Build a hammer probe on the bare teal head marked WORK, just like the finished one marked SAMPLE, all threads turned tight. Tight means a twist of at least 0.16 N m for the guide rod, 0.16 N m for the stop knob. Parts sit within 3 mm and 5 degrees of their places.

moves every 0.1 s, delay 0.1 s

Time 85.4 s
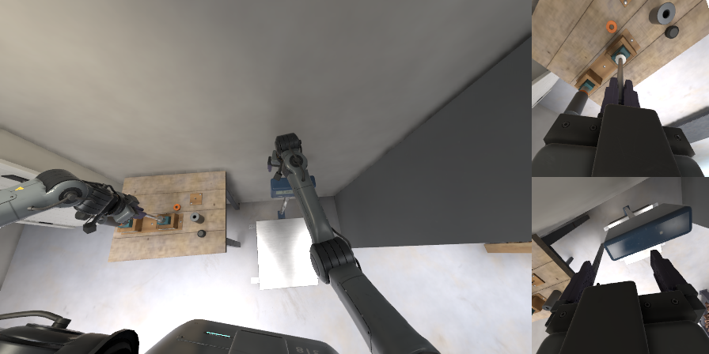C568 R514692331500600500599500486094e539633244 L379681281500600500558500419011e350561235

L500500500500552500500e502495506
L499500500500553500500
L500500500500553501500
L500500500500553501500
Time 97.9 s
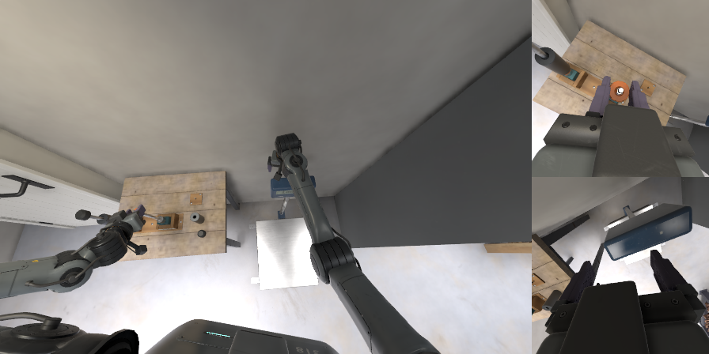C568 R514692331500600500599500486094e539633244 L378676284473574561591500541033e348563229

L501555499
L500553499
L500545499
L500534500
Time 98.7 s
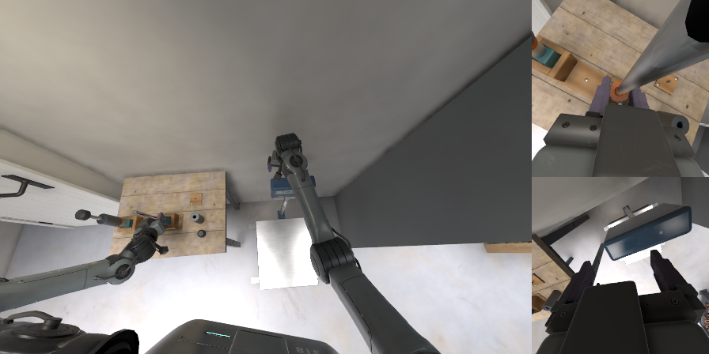C568 R514692331500600500599500486094e539633244 L378711284473574561591500541033e353596223

hold
hold
hold
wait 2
L507498488500500500514
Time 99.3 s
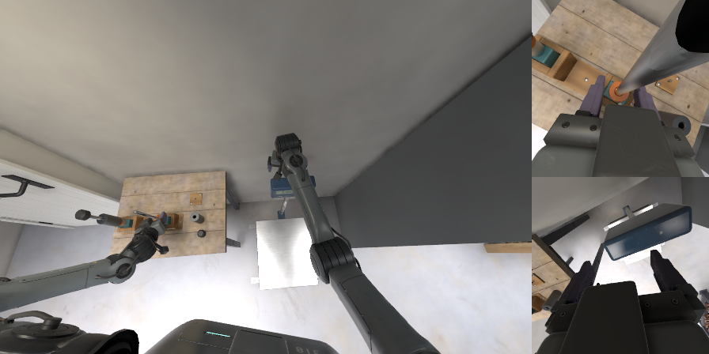C568 R514692331500600500599500486094e539633244 L378711284473575561591500541050e354597223

L517496476500501501500
L533498473500506501500
L548500480500512501500
L559505491500519501500
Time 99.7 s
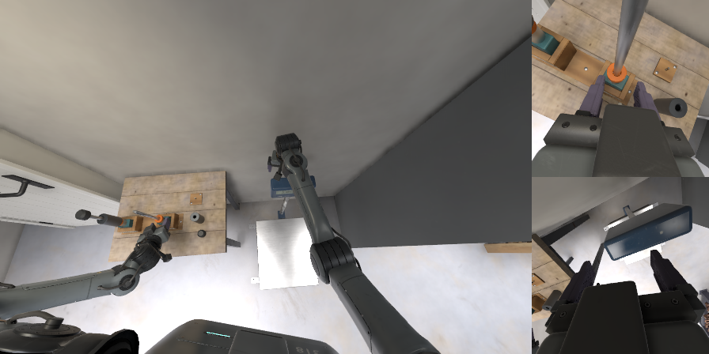C568 R514692331500600500599500486094e539633244 L386710276474574562593501537050e355600221

L563508500500523500500e513524501
L552507505500520499500
L536506506501515498500
L518504503501508499500
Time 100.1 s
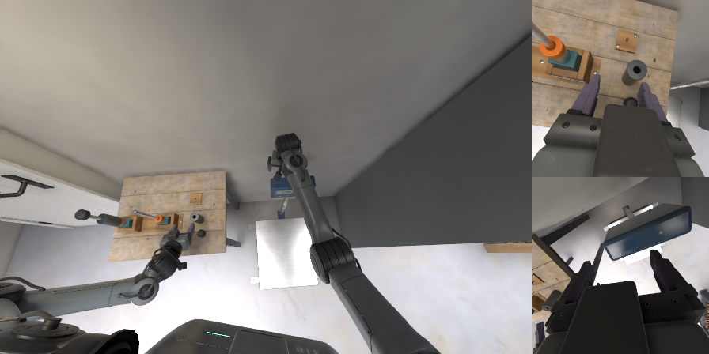C568 R514692331500600500599500486094e539633244 L411712274493575566600501509064e360609220

L505501500500503500500
hold
hold
L500510511
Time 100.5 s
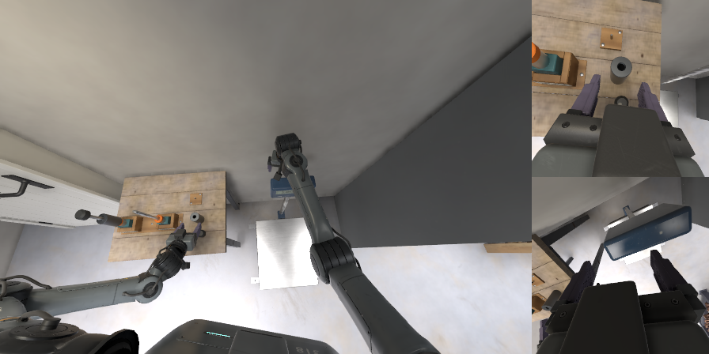C568 R514692331500600500599500486094e539633244 L416713275499574567600501501064e360611220

L500520521
L500521524
L500518520
L500514515
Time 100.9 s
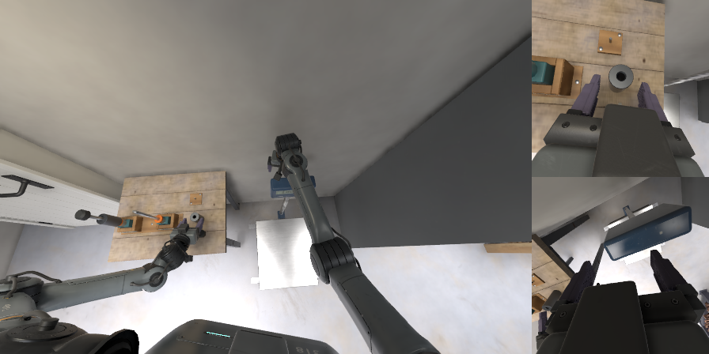C568 R514692331500600500599500486094e539633244 L416720282499574567600500501064e363614222

L499510510
L499505505
hold
L500500500
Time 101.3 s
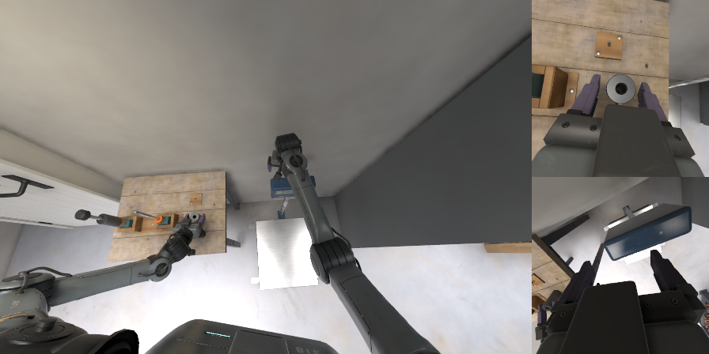C568 R514692331500600500599500486094e539633244 L415725287499574567600500501064e366617224

L500500500500500499460
L500500500500500499460
L500500500500500500460
hold
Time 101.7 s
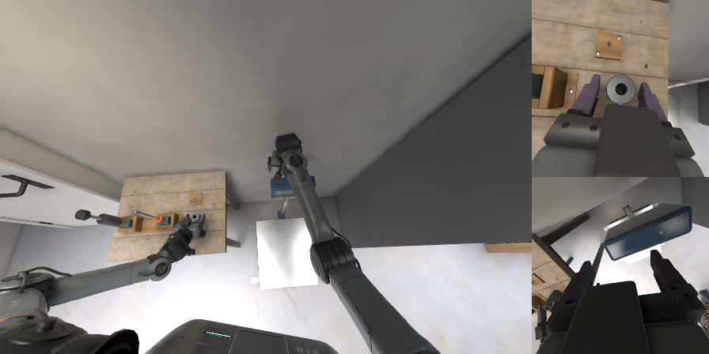C568 R514692331500600500599500486094e539633244 L415725287500574567600500501064e366617224

L500500500
L500500500500500500460
L500500500500500500460
hold
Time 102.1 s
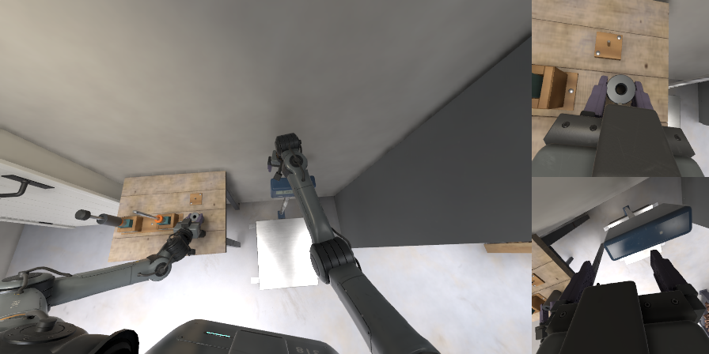C568 R514692331500600500599500486094e539633244 L416725287500574567600500501041e366617224

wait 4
L500491500
L500480500
L499466502
L498455502
